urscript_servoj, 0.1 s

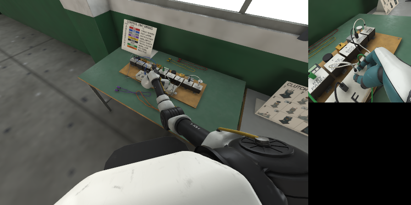R joints 37 -7 57 121 79 -41, 633 -231 104, 67 -27 -69, -41 -91 -4, 2, tips 15 35 125, 16 59 126, 7 45 63, -10 43 57, -22 42 52. Torso joints 408. Base. Head -12 57. Camera 64 -17 736, 52 -11 -85, -21 -98 0
servoj([0.6435, -0.1279, 0.9986, 2.1160, 1.3716, -0.7142])
rq_move(250)
set_thumb([0.015, 0.035, 0.125])
set_index([0.016, 0.059, 0.126])
set_middle([0.007, 0.045, 0.063])
set_ring([-0.010, 0.043, 0.057])
set_little([-0.022, 0.042, 0.052])
set_torso([0.408])
set_base([0.000, 0.000, 0.0000])
set_head([-0.2154, 1.0018])

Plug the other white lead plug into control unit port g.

servoj([0.7020, -0.1168, 0.8831, 2.1126, 1.3395, -0.6621])
rq_move(255)
set_thumb([0.016, 0.045, 0.122])
set_index([0.017, 0.049, 0.123])
set_middle([0.007, 0.045, 0.064])
set_base([0.000, 0.000, -0.0001])
